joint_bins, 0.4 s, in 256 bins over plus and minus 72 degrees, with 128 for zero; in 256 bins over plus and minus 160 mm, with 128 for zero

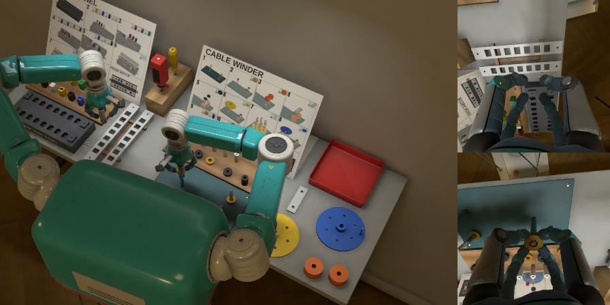R joints 86 14 -76 93 84 -88 63, 358 48 113, -1 0 -100, 85 53 -1, 22, tips 0 -18 122, 17 0 122, 0 18 122, -18 0 122. L joints 89 80 -86 116 -80 79 -95, 409 326 185, -1 0 -100, -84 -54 1, 28, tips 0 21 123, 21 0 123, 0 -21 123, -21 0 123. Torso joints 444. Base. Camera -544 -460 1675, 53 21 -82, 37 -93 1

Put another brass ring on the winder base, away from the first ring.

127 127 127 128 127 128 128 14 128 128 128 128 128 128 128 128 128 128 128 128 128 128 128 128 128 128 128 57 128 128 128 128 128 128 128 128 128 128 128 128 128 128 128 128
